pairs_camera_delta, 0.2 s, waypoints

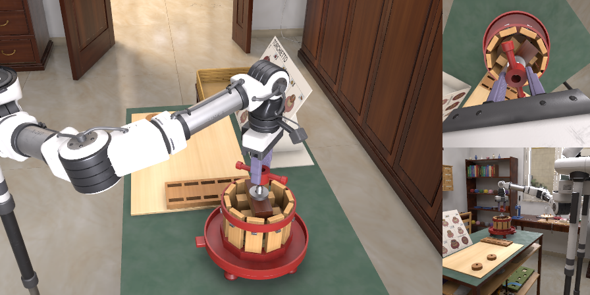R 87 55 1023, -2 83 55, -49 48 -73, 38. Base. Camera 858, 2 -83 -56

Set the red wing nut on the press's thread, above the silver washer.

position x=+0 y=-1 z=+0 rotation rx=+0.0 ry=+0.1 rz=+0.0 grip=-10 | base forward=+0 left=+0 turn_left=+0.0
